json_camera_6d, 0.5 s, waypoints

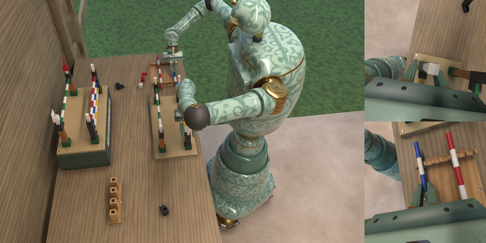R -47 -278 1822, 6 95 30, -99 9 -9, 11. L 27 60 1414, 6 95 31, -99 9 -9, 38. Base. Camera 1188, 0 -67 -74
{"right": {"position": [-0.047, -0.278, 1.822], "rotation": [0.114, 0.295, -0.949, -0.992, 0.093, -0.090], "gripper": 0.011}, "left": {"position": [0.027, 0.060, 1.414], "rotation": [0.110, 0.298, -0.948, -0.992, 0.092, -0.086], "gripper": 0.038}, "base": [0.000, 0.000, 0.000]}

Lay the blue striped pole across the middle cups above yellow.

{"right": {"position": [-0.046, -0.292, 1.804], "rotation": [0.114, 0.294, -0.949, -0.992, 0.092, -0.091], "gripper": 0.007}, "left": {"position": [0.026, 0.041, 1.405], "rotation": [0.109, 0.299, -0.948, -0.992, 0.093, -0.085], "gripper": 0.038}, "base": [0.000, 0.000, 0.000]}
